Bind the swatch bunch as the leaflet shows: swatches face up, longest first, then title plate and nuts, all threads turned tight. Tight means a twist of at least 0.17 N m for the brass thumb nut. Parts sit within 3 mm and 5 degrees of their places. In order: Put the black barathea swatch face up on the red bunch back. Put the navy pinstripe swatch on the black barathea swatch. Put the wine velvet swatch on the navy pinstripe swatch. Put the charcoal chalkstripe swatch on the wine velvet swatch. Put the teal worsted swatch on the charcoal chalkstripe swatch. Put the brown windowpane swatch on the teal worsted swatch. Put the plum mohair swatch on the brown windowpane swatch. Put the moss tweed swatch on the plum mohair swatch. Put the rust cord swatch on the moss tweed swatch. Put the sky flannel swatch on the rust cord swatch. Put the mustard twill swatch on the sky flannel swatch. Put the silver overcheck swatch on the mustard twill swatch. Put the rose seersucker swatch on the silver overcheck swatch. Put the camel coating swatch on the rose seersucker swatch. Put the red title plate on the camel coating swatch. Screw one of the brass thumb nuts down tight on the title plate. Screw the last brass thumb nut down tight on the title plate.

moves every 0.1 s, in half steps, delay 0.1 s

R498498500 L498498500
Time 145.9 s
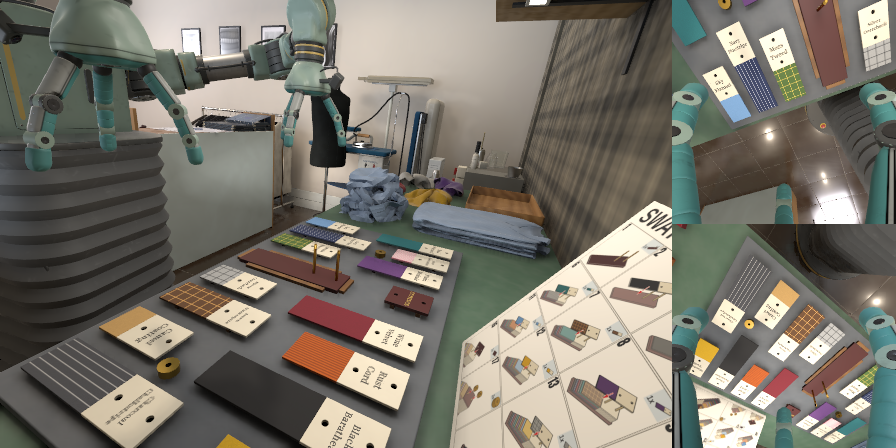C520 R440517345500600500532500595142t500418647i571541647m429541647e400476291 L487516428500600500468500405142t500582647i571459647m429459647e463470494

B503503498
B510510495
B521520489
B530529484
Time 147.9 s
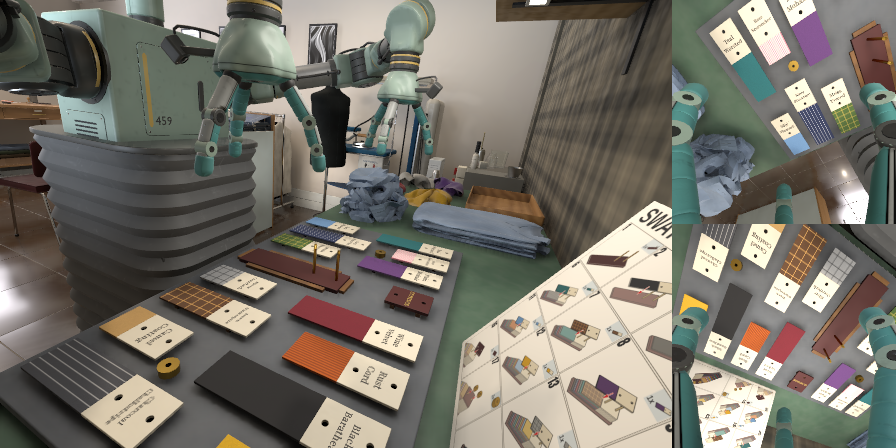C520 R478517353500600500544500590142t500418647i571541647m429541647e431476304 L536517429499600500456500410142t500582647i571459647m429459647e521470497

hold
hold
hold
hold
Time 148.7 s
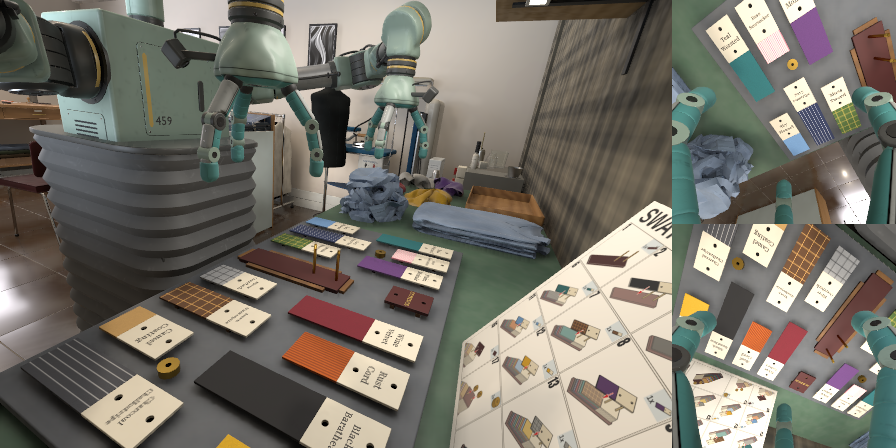C520 R480520350500600500544500590126t500429647i562536647m438536647e430478304 L533521430500600500455500411126t500571647i561464647m439464647e521473498

R545564433t500506500i491495500m509495500 L450598525t500494500i490506500m509506500
R551568427t500505500i490495500m510495500 L446606527t500495500i490506500m510506500
R551572425t500505500i490494500m510494500 L446606527t500495500i490505500m510505500
R551572425t500507500i496498500m504498500 L446608525t500493500i496502500m504502500
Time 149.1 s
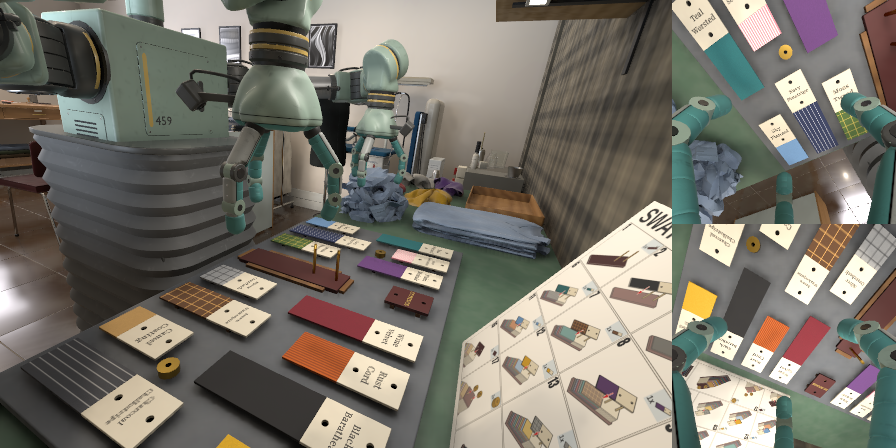C520 R489532337499600501544500590105t500436647i551530647m449530647e429484302 L525540434500600500456500410104t500564647i550471647m449471647e521485504

R551572425t500508500i496498500m504498500 L452610523t500492500i496502500m504502500
R551572425t500503500i499499500m501499500 L460612518i500500499m500500499
R553572425t500499500i493496500m507496500 L472606514t500501500i494504500m506503500
R551574429t500500499i499499500m501499500 L484594508t500501500i499501500m501501500
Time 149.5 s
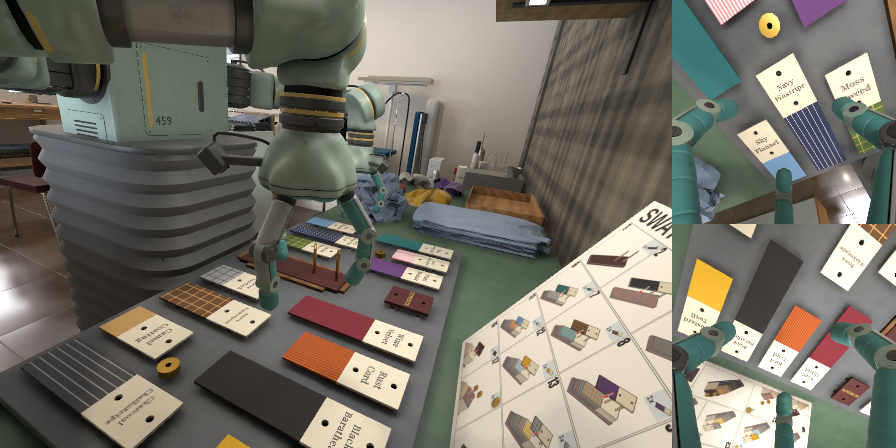C520 R499546324499600501545500590095t500442647i547527647m453527647e432491304 L517560437500600500456500410095t500557647i547473646m453473646e520498508

R545582437t500501500 L492570504i498501500m502501500
R535590450t500507500i496498500m504498500 L496546502t500494500i495503500m505503500
R524590468t500504501i501501500m499501500 L496522500t500496500i501499500m499499500
R512582484t500503500 Lm498499500
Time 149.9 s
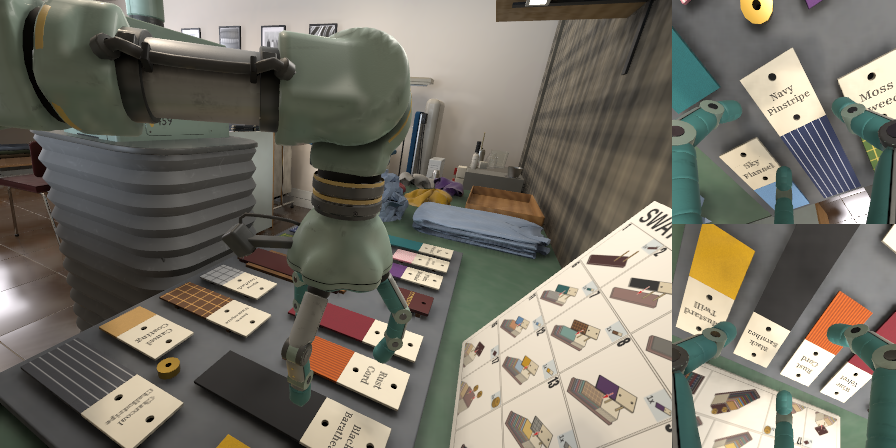C520 R506562314499600501545500590088t500446647i544526647m456526647e436499307 L517571438500600500456500410087t500555647i543475647m456475647e519504508

R502560494
R498540498 Li502499500
R498518500
R498506502
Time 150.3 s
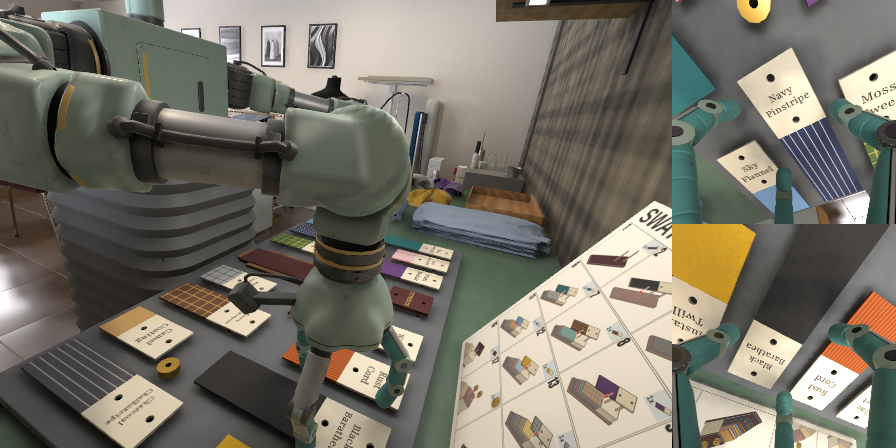C520 R507571313500600500544500590091t500446647i546527647m454527647e437505308 L516571438500600500455500410092t500555647i546473647m453473647e519504508

hold
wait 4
R496496502 L498496500
R496494502
hold
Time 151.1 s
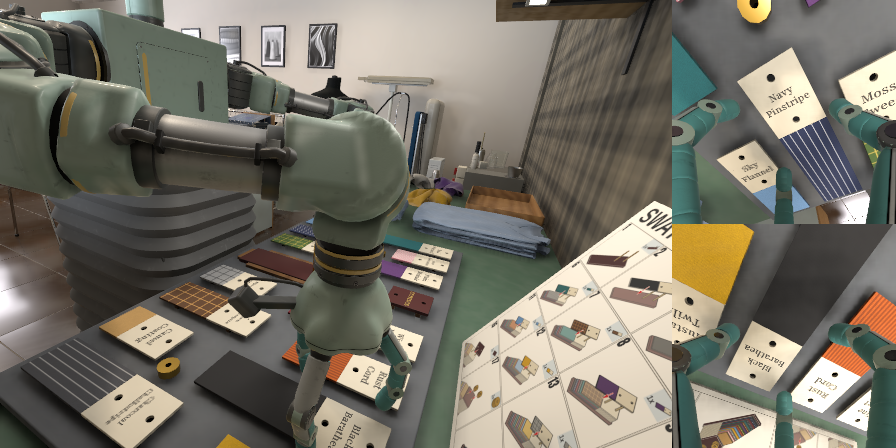C520 R507571313500600500544500590091t500446647i546527647m454527647e436505308 L517571438500600500456500410092t500555647i547473647m453473647e519504508

L498496500
hold
hold
R498508500
R500516500
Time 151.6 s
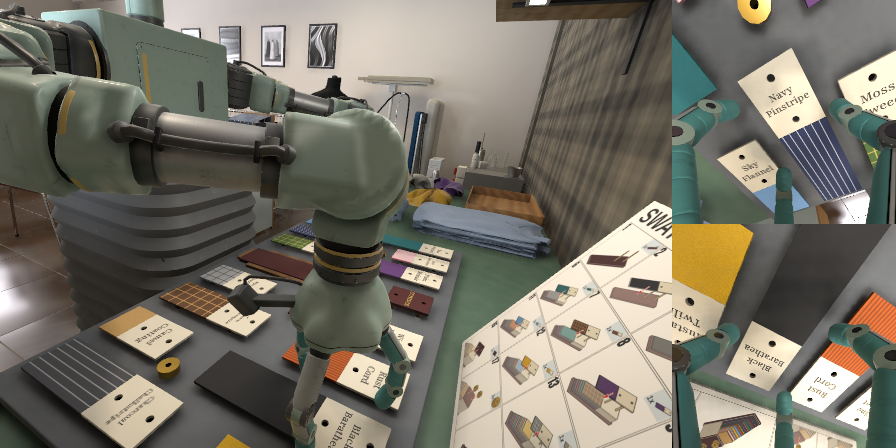C520 R507571313500600500544500590091t500446647i546527647m454527647e436505308 L517571438500600500456500410092t500555647i547473647m453473647e519504508

R500524500
R498520502
R498512502
R498504502
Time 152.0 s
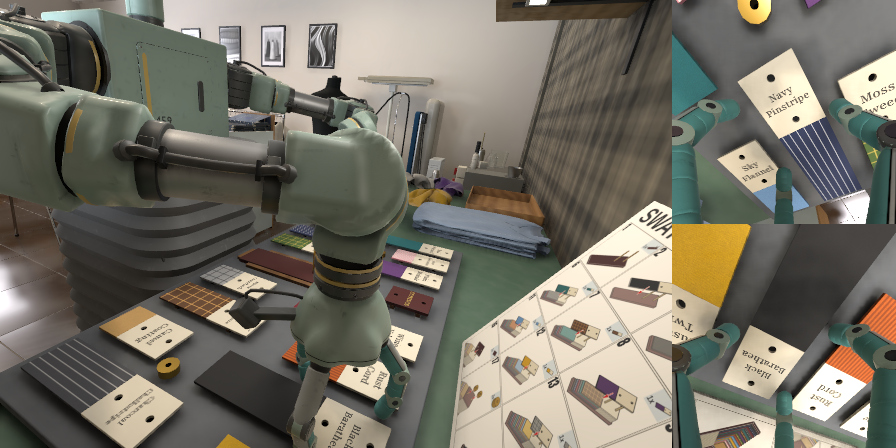C520 R507575313500600500545500590091t500446647i546527647m454527647e437507309 L517571438500600500456500410092t500555647i547473647m453473647e519504508

hold
hold
hold
Rt500508500i493496500m507496500
R498500500t500511500i490494500m510494500
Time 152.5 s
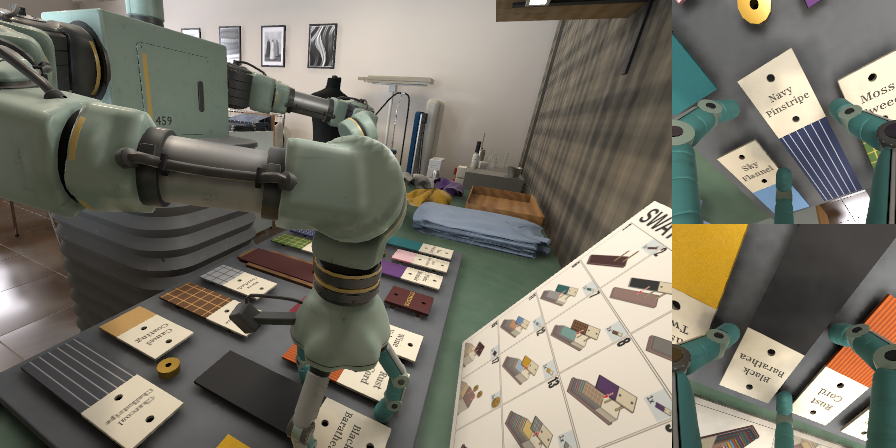C520 R507576313500600500545500590089t500448647i545527647m455527647e437508309 L517571438500600500456500410092t500555647i547473647m453473647e519504508

Rt500512500i490494500m510494500
R496496502t500499500i490494500m510494500
R496494502t500503499i498498499m502497499
R498492500t500506499i498496499m502496499
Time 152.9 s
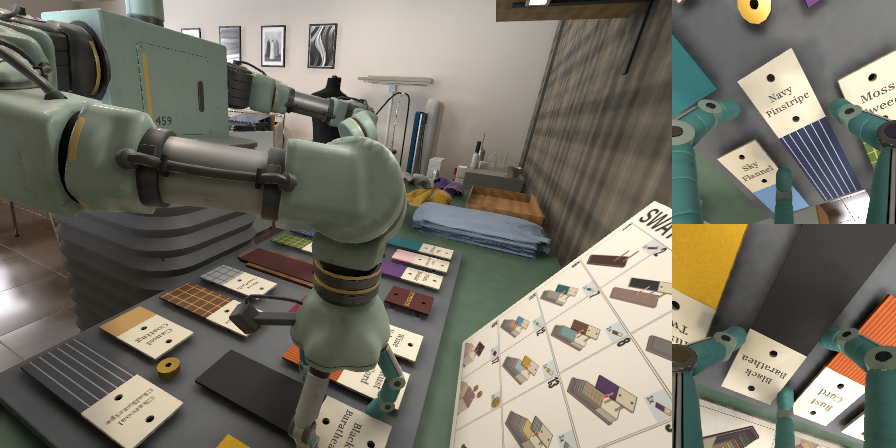C520 R507576313500600500544500590073t500451647i536522647m464522647e437508309 L517571438500600500456500410092t500555647i547473647m453473647e519504508

R498484500t500509499i501498499m498498499
R498474502t500509499i499496499m501496499
R496460510t500508499i499495499
R496450520
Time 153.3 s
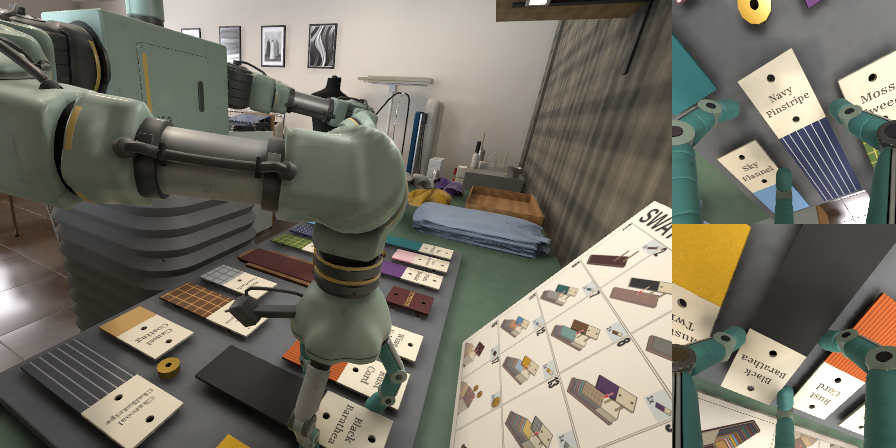C520 R507572313500600500544500590073t500453647i536523646m464523646e437506308 L517571438500600500456500410092t500555647i547473647m453473647e519504508

R495454544
R491464568
R489472592m500495500
R489472606
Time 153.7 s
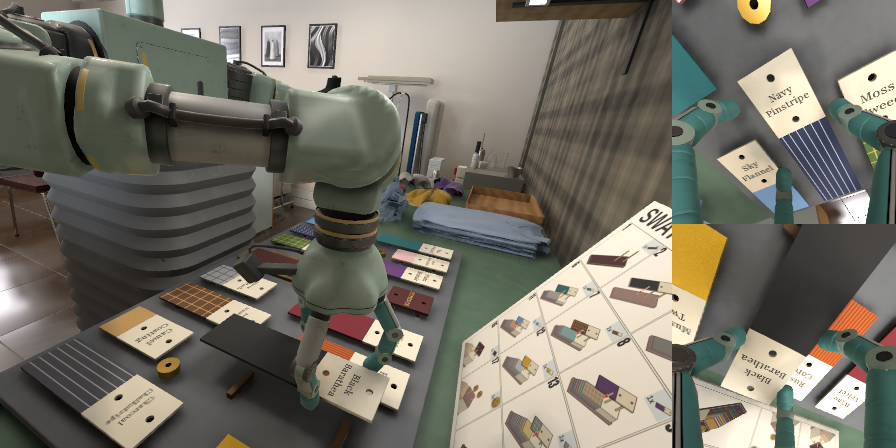C520 R506565324500600500545500590072t500453647i536523646m464522646e437502308 L517571438500600500456500410092t500555647i547473647m453473647e519504508

R489472616
R487472618
R487472618
R487474618
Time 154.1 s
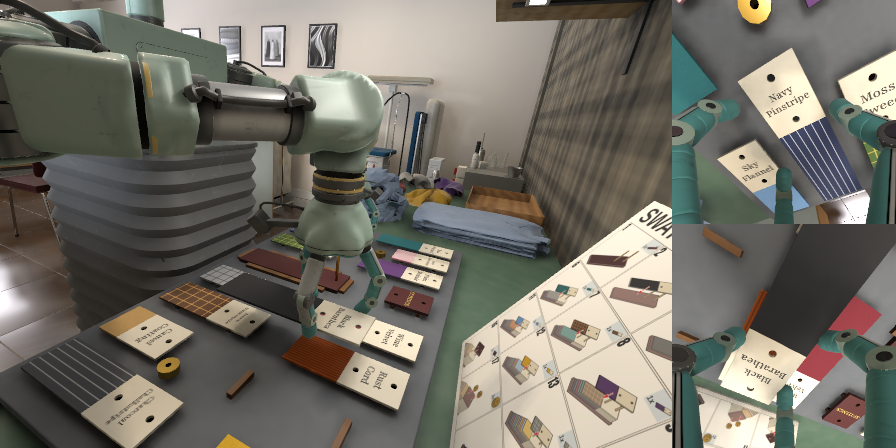C520 R504561345500600500545500590073t500453647i536523646m463522646e442502311 L517571438500600500456500410092t500555647i547473647m453473647e519504508

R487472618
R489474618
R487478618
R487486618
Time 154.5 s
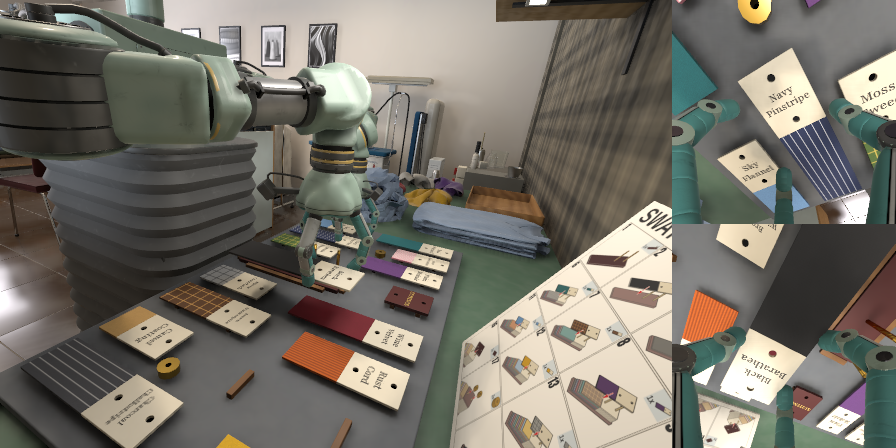C520 R502557366500600500545500590073t500453647i536523646m463522646e450501319 L517571438500600500456500410092t500555647i547473647m453473647e519504508

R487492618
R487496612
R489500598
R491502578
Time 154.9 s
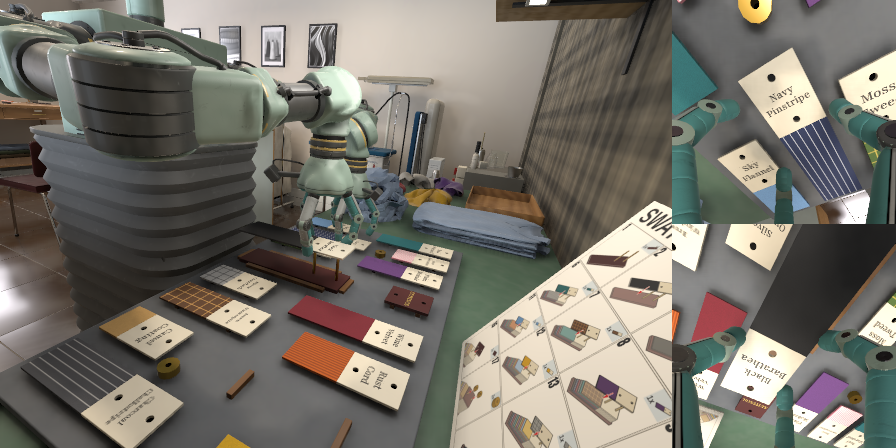C520 R500556387500600500545500590068t500457646i536520646m463520646e459503330 L517571438500600500456500410092t500555647i547473647m453473647e519504508

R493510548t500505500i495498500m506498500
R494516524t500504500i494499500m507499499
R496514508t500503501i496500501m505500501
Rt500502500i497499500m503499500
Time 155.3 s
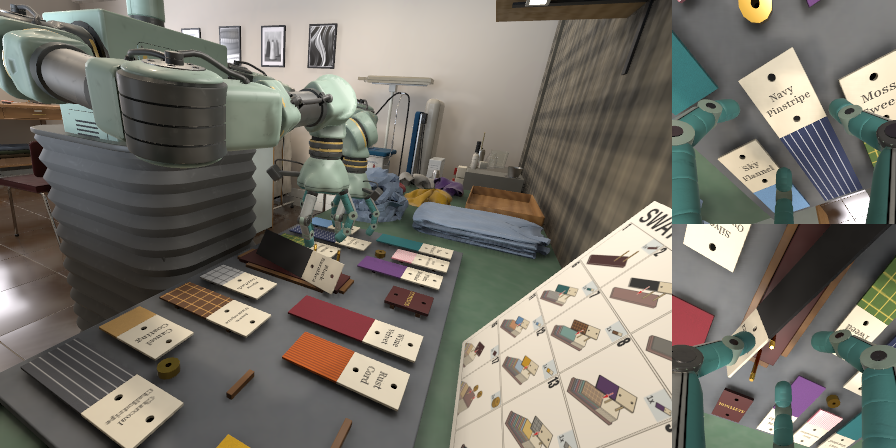C520 R499559393500600500545500590057t500463646i531518646m469518646e462505335 L517571438500600500456500410092t500555647i547473647m453473647e519504508

Rt500501501i500500501m500500501
Rt500503500i497498500m503498500
R496490500t500491500i509505500m491505500 L494490498t500492500i493504500m507504500
R496476500t500482500i516509500m484509500 L490478494498502502500t500488500i490506500m510506500
R498456496502500498500 L482460486494504504500t500489500i490506500m510506500
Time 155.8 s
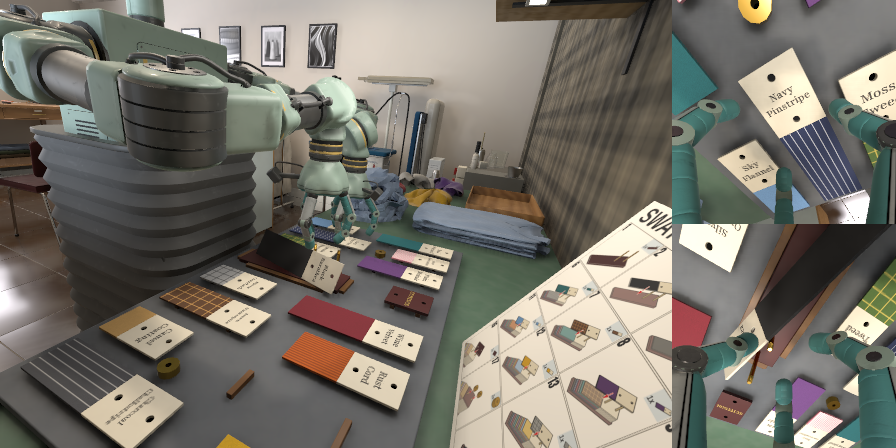C520 R499558394500600500544500590062t500460647i533519646m467519647e462504335 L516570438500600500456500410085t500551647i544475647m456475647e519503508

R500436490506500496500i510506500m490506500 L472440478490506508500t500488500i490506500m510506500
R502432478514500492500 L460436471488508510500t500488500i489506500m510506500
R502440468524500490500 L452446465484510512500t500488500i490506500m510506500
R501454458530500486500 L446464461482512514500t500495499i494503499m506503499
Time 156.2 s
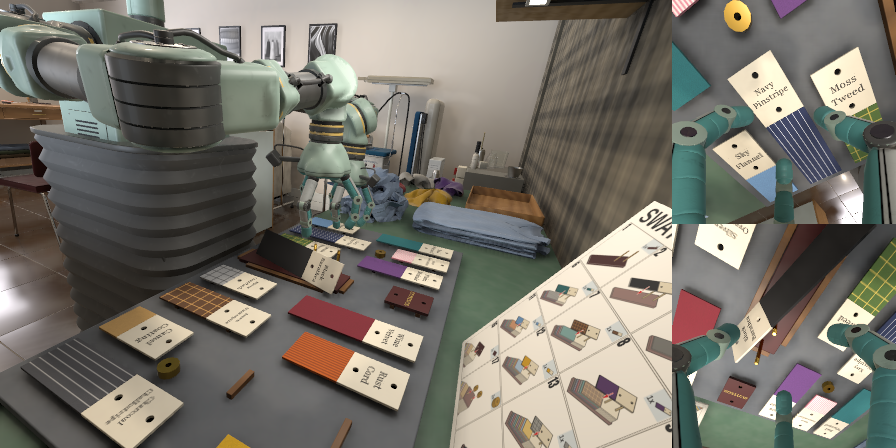C520 R500548392503600505544494589091t500446647i546527646m454527647e459500329 L511561434495600494452492413056t500535647i531482647m468482647e520500507

R503460454532500484500 L444480461480512514500t500497500i497501500m502501500
R505462454532500482500 L444488461480512514500t500496499i496502499m503502499
R505462456532500484500 L444492461480512514500t500491497i491505497m509505497
R503462456534500484500 L444492461478512514500t500498499i498502499m503501499
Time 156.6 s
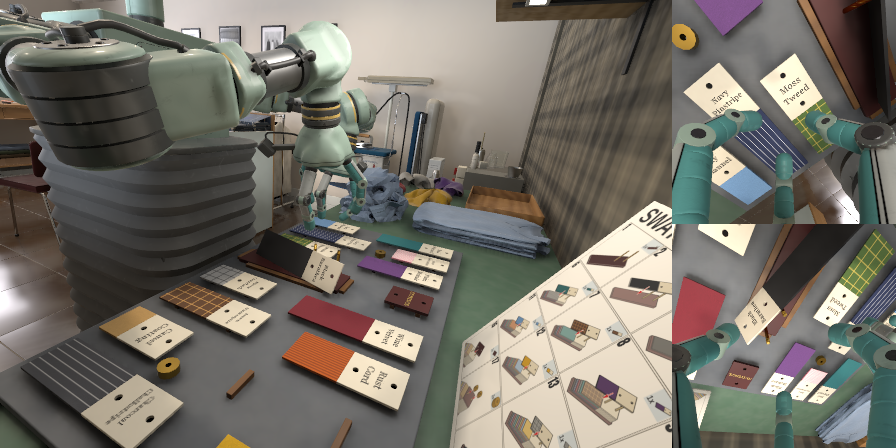C520 R502541384513596525543472586091t500446647i546527646m454527647e448505318 L501557426485597482447477418044t500529646i526485646m473485646e520504505

R505462454534500484500 L444494461478512514500t500503501i502499501m499499501
R505464454534500484500 L442492461478512514500t500505502m496498502
R505464454532500484500 L442494461478512514500
R503466458530502484500 L445498459478512512500
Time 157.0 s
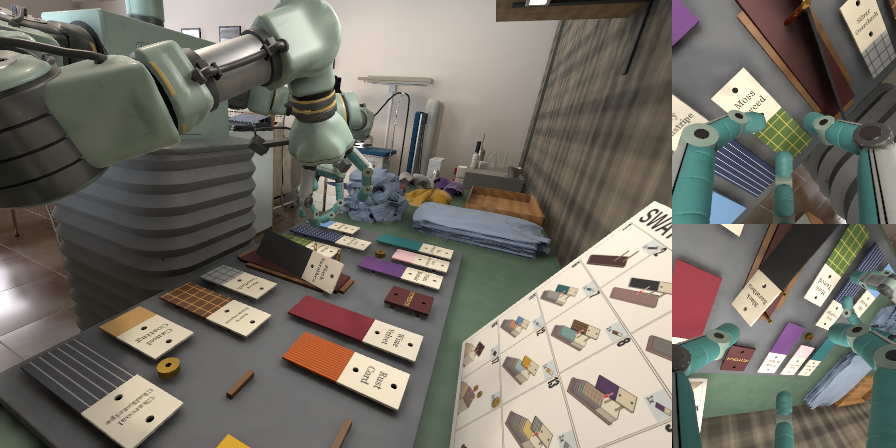C520 R503534376521587544539451578091t500446647i546527646m454527647e438512311 L491556418475593471444462427043t500530647i525485646m474485646e519510503

R504468462528502484500 L449506457482510510500
R504476470522500488500 L457516457488506506500
R502482478516500492500 L466528462
R500488488510500496500 L476534470
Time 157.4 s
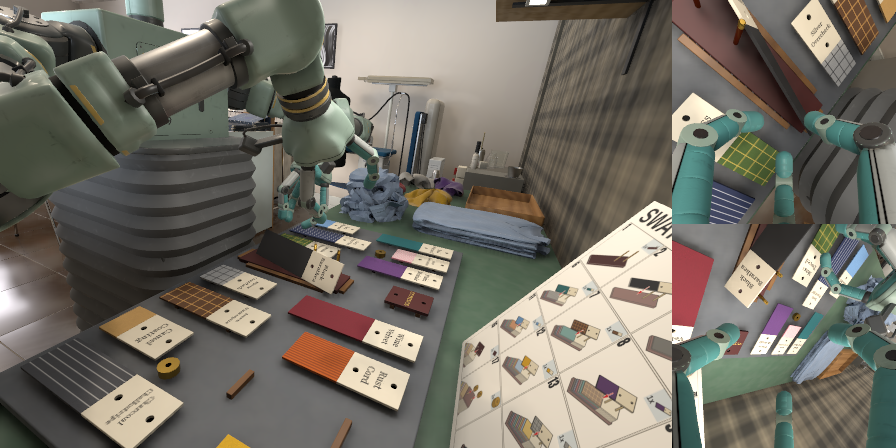C520 R505529370529576558534436568091t500446647i546527646m454527647e432516308 L483558410469588464442452434044t500530647i526485647m474485646e519516498

L482534478498500500500
L486530484
L488526490
L490520494
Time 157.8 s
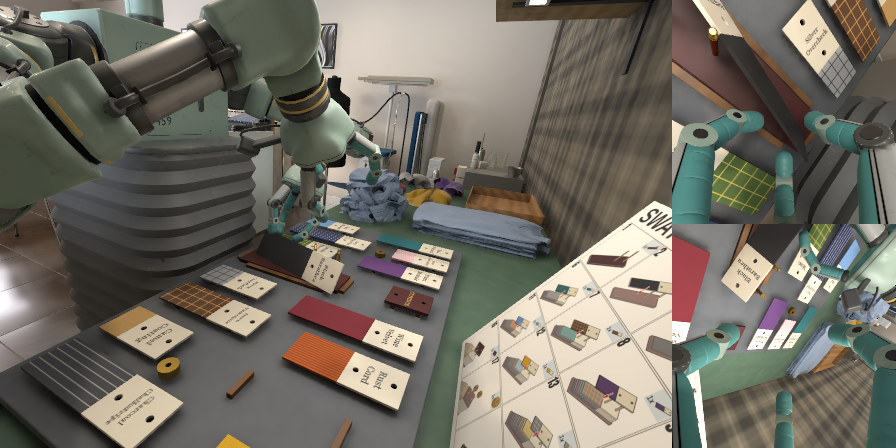C520 R505528369530574560534433566091t500446647i546527646m454527647e431517308 L480564406468587463442451435044t500530647i526485647m474485646e518521494

hold
hold
hold
Lt500495500i496502500m503502500
Li496503500m504502500
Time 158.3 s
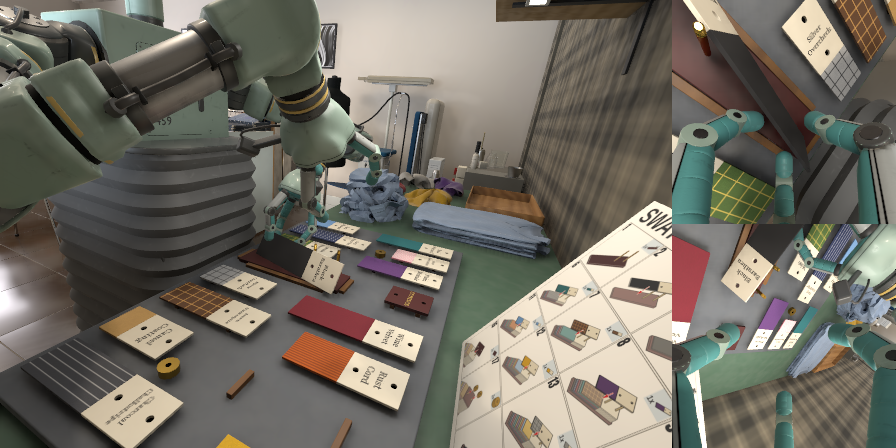C520 R505528369530574560534433566091t500446647i546527646m454527647e431517308 L479566405468587463442451434044t500530647i526485647m474485646e518522494

Lt500495500i496503500m504502500
Lt500495500i496503500m504502500
Lt500495500i495502500m504502500
Lt500495500i495502500m504502500
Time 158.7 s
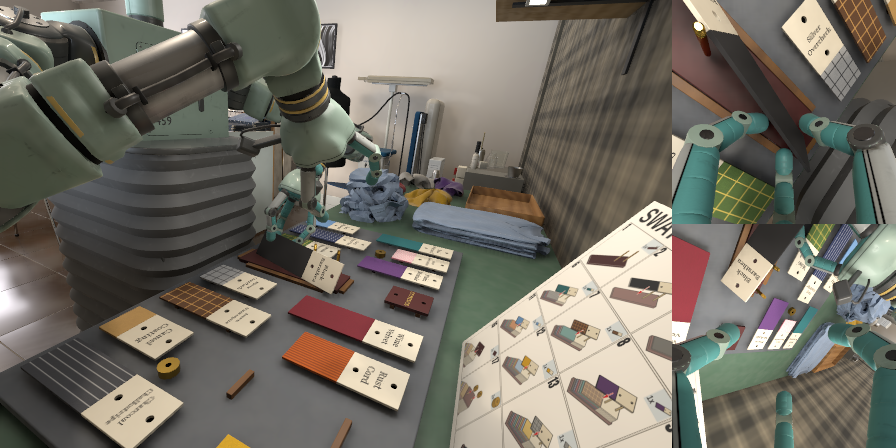C520 R505528369530574560534433566091t500446647i546527646m454527647e431517308 L479566405468587463442451435032t500523647i521488647m478488647e518522494

Lt500495500i495502500m504502500
Lt500495500i495503500m504503500
Lt500495500i496503500m504503500
Lt500495500i495503500m504503500
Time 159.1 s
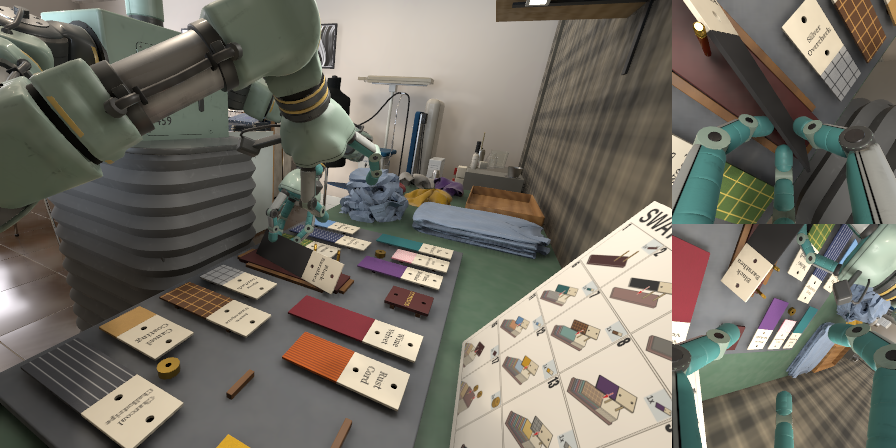C520 R505528369530574560534433566091t500446647i546527646m454527647e431517308 L479566405468587463442451435020t500517647i515491647m483490647e518522494

Lt500495500i495503500m504502500
Lt500495500i495503500m505502500
Lt500495500i495503500m505502500
Lt500494500i495503500m505503500
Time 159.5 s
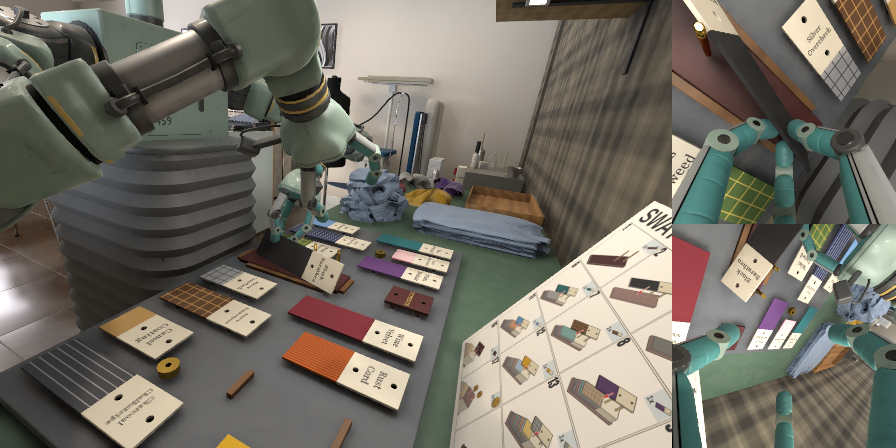C520 R505528369530574560534433566091t500446647i546527646m454527647e431517308 L479566405468587463442451435009t500511647i511494647m488493647e518522494

Lt500500499i494504499m505503500
Li499502499m505504500
Lm506504499
Lt500495498i495504497m503503498
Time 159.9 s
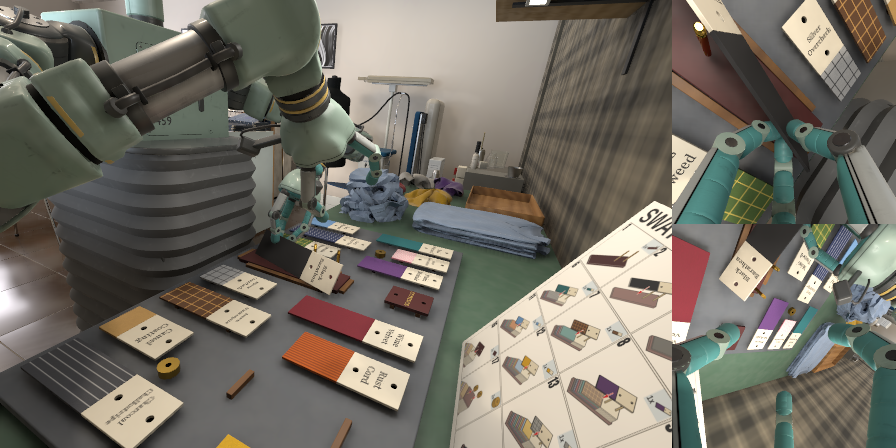C520 R505528369530574560534433566091t500446647i546527646m454527647e431517308 L479566405468587463442451435005t500512647i508495648m492495648e518522494

Lt500489496i488507494m507505495
Lt500485493i483510489m512508490
L498496500t500484492i483511488m515510489
L498490500t500486492
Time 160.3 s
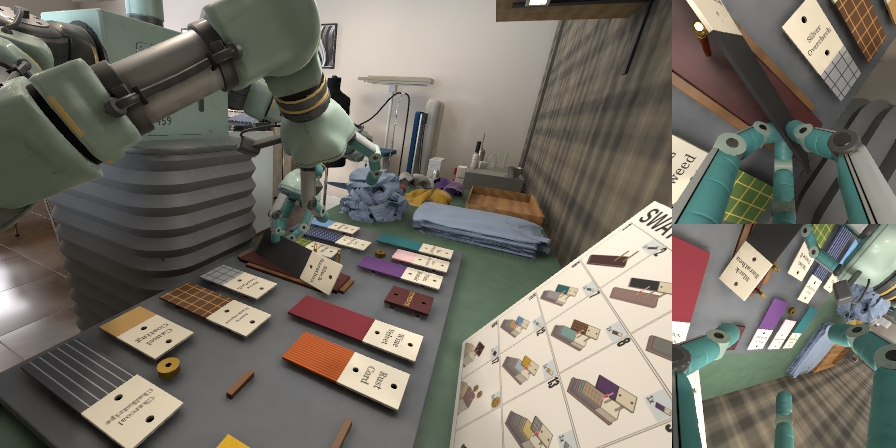C520 R505528369530574560534433566091t500446647i546527646m454527647e431517308 L479566405468587463442451435001t500510647i505495647m493495646e518522494

L498482500m515510489
L498466502
L498450502
L498434502
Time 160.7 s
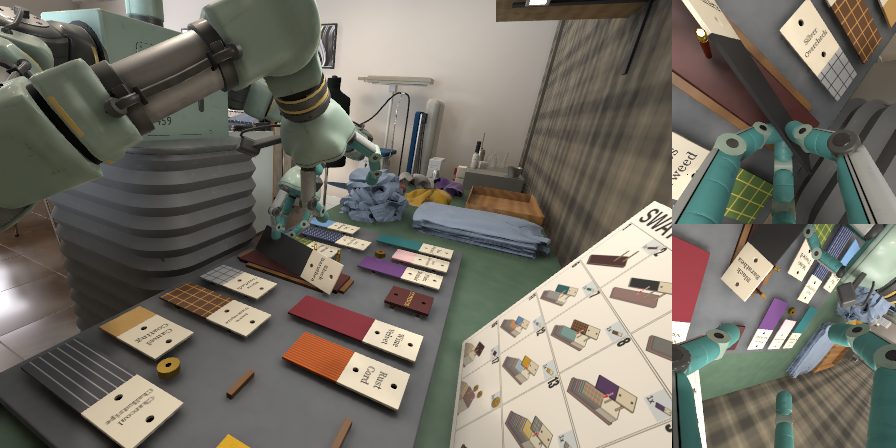C520 R505528369530574560534433566091t500446647i546527646m454527647e431517308 L479562405468587463442451435000t500510647i505495646m494495646e519519493

L500426500
L504432498496496504500
L510448496490490506500
L516468494486486508500
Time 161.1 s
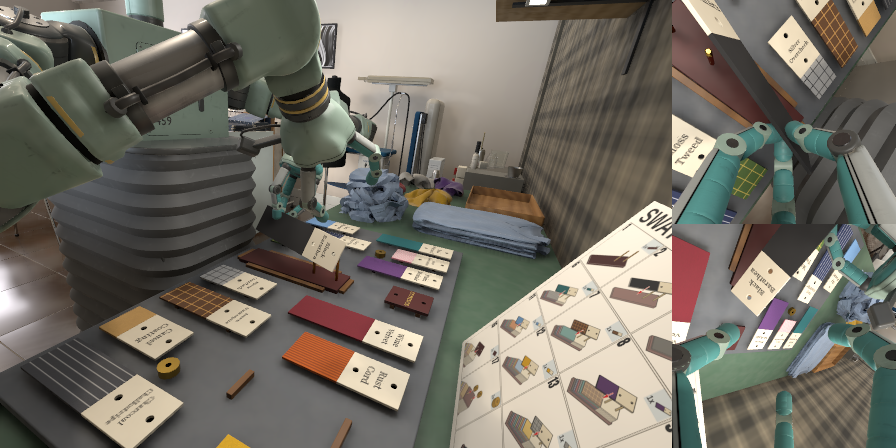C520 R505528369530574560534433566091t500446647i546527646m454527647e431517308 L479550405468586461444450434000t500510647i505495646m494495646e521514493

L520484492484484510500
L522494492484484512500
R498500502 L522496492482484512500
R502506508 L522496492482484510500
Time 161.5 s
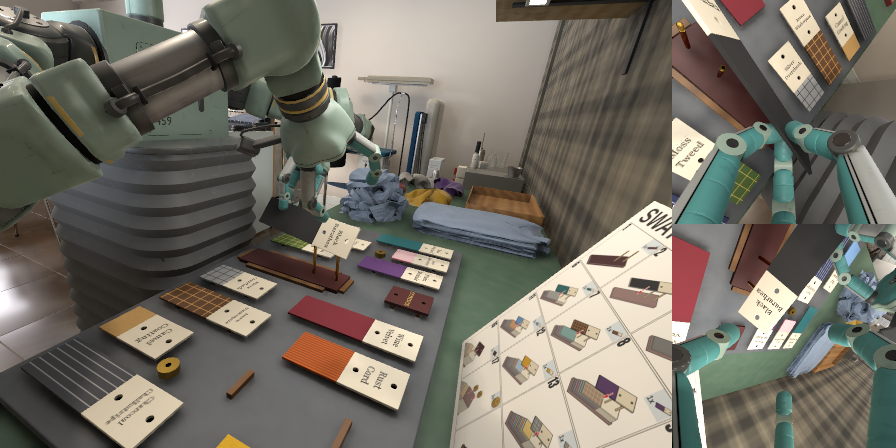C520 R505528369530574560534433566091t500446647i546527646m454527647e431517308 L483548403467580450454440435000t500510647i505495646m494496646e518518499

R506516518 L520496492482484512500
R510530530 L520496492484486512500
R514540536 L518496492484486512500
R516546540 L514496494486490508500
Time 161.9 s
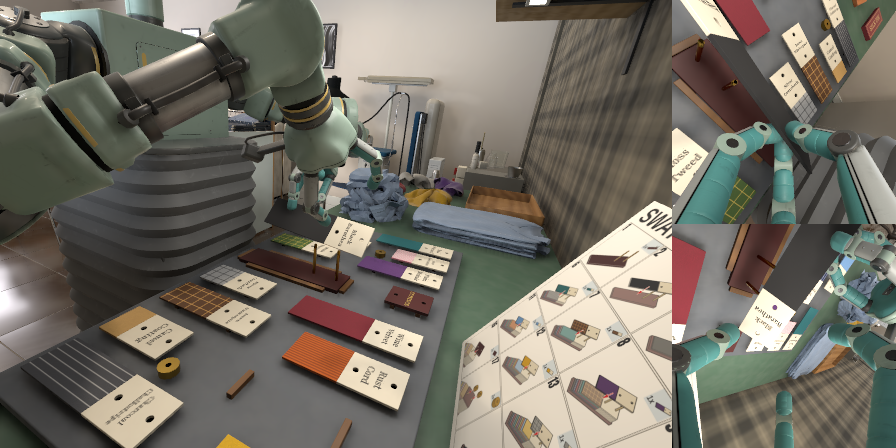C520 R506532373530574560534433566091t500446647i546527646m454527647e433520310 L487547401467572439465430438000t500510647i505495646m494496646e515522505

R518544538500500498500 L510498496490492506500
R512536532
R510524522 L500498498498498502500
R504512512
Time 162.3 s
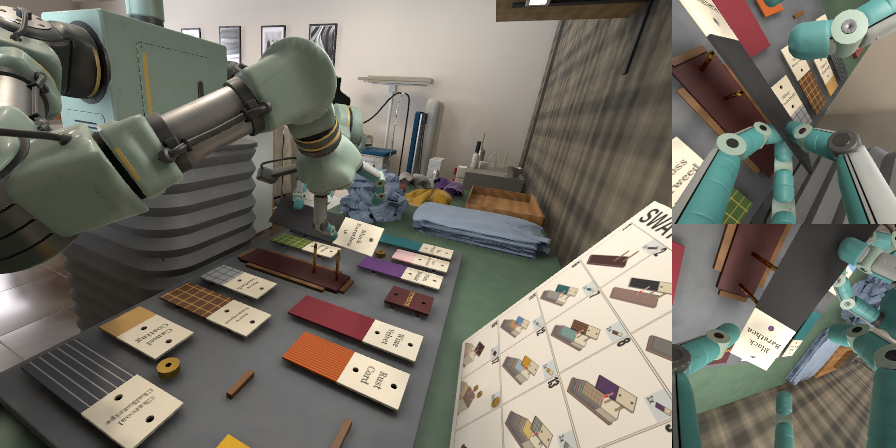C520 R510540379530574560533433566091t500446647i546527646m454527647e435525314 L489547400467567433470426440000t500510647i505495646m494496646e513525507

hold
hold
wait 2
R500508504500500504500
R504518510502502506500
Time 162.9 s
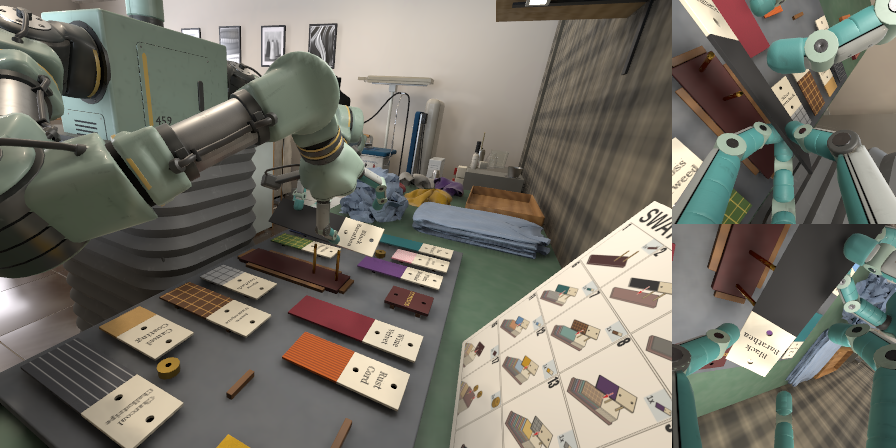C520 R510541380530574560533433566091t500446647i546527646m454527647e436525314 L489547400467567433470425440000t500510647i505495646m494496646e513525507

R508528516504502508500
R510532520504502508500
R508530520
R506524518
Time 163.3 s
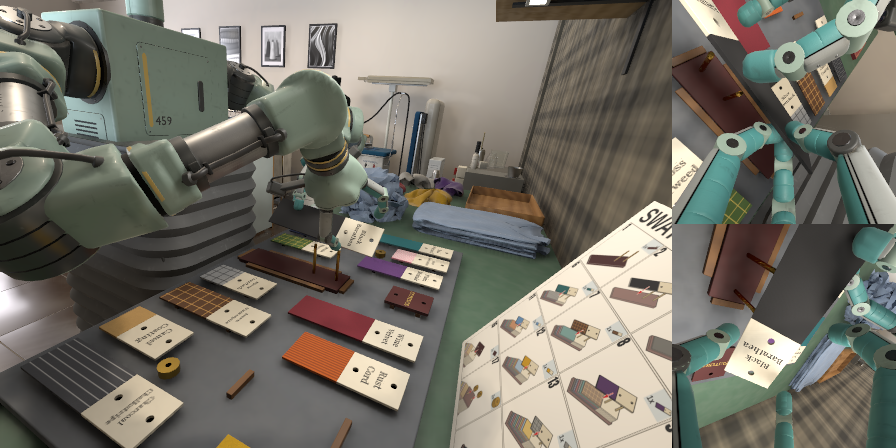C520 R512546383527574561537433565091t500446647i546527646m454527647e438528318 L489547400467567433470426440000t500510647i505495646m494496646e513525507

R502512512
hold
hold
hold
